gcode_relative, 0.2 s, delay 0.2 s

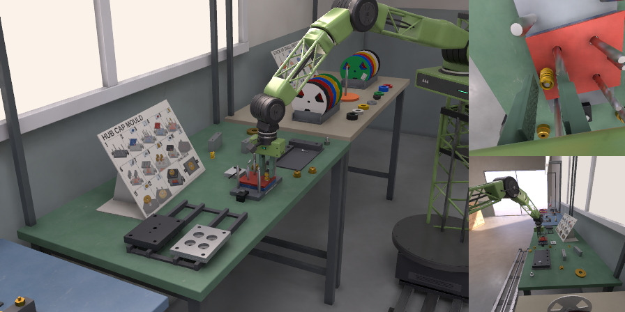R 1085 141 51, 0 0 -100, 57 -82 0, 24. Base. Camera 1905 1583 788, -40 -84 -37, -90 44 -2

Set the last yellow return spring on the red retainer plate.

G91 G1 X3.9 Y-27.8 Z18.1 A0.2 B0.3 C0.0 S30.8
